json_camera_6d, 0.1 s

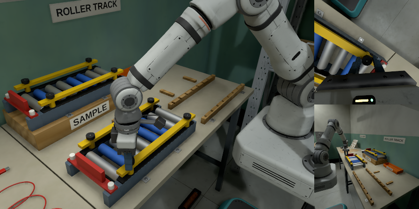R -81 165 719, -2 85 52, 0 52 -85, 37. Base. Camera 622, 2 -85 -52
{"arm": {"position": [-0.081, 0.165, 0.719], "rotation": [1.000, 0.018, 0.009, -0.001, 0.524, -0.852], "gripper": 0.037}, "base": [0.000, 0.000, 0.000]}

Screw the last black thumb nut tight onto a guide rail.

{"arm": {"position": [-0.081, 0.165, 0.719], "rotation": [0.956, 0.170, -0.240, -0.294, 0.495, -0.818], "gripper": 0.019}, "base": [0.000, 0.000, 0.001]}
